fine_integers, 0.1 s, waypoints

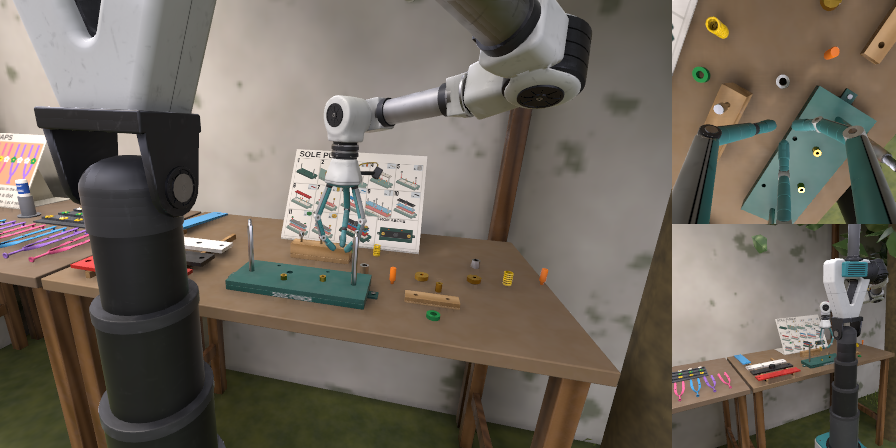R 409 -162 77, 0 0 -100, -100 -4 0, 24, tips 0 -19 200, 16 9 199, -15 9 199. Base. Camera -311 -327 351, 93 23 -29, 25 -97 4
40880,-16179,7704,22594,-21806,-29,2382,0,-1856,19967,1596,942,19928,-1547,888,19907,0,0,0

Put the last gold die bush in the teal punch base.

43517,-25948,7910,22680,-21733,45,2395,0,-1862,19965,1507,869,19918,-1465,901,19898,66,-52,0
